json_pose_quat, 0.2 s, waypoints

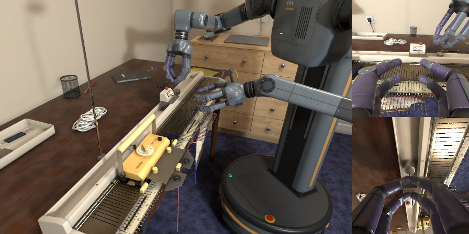R 509 -257 878, 23 23 -94, -70 71 0, 0, tips 22 -7 176, 22 6 175, -22 8 176, -22 -8 176. L 492 -53 865, 66 -66 -36, -70 -71 0, 43, tips 22 32 176, 22 -30 175, -22 -31 175, -22 31 175. Camera 952 724 1278, -36 -80 -48, -91 41 1
{"right": {"position": [0.509, -0.257, 0.878], "rotation": [0.154, -0.376, 0.912, 0.065], "gripper": 0.000, "thumb": [0.022, -0.007, 0.176], "index": [0.022, 0.006, 0.175], "middle": [-0.022, 0.008, 0.176], "ring": [-0.022, -0.008, 0.176]}, "left": {"position": [0.492, -0.053, 0.865], "rotation": [0.216, 0.762, -0.313, 0.524], "gripper": 0.043, "thumb": [0.022, 0.032, 0.176], "index": [0.022, -0.030, 0.175], "middle": [-0.022, -0.031, 0.175], "ring": [-0.022, 0.031, 0.175]}}

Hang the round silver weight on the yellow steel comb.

{"right": {"position": [0.510, -0.257, 0.908], "rotation": [0.154, -0.376, 0.912, 0.064], "thumb": [0.022, -0.002, 0.173], "index": [0.022, -0.002, 0.172], "middle": [-0.022, -0.002, 0.172], "ring": [-0.022, 0.002, 0.172]}, "left": {"position": [0.483, -0.048, 0.863], "rotation": [0.235, 0.728, -0.297, 0.572], "gripper": 0.048, "thumb": [0.022, 0.034, 0.176], "index": [0.022, -0.033, 0.176], "middle": [-0.022, -0.033, 0.176], "ring": [-0.022, 0.033, 0.176]}}
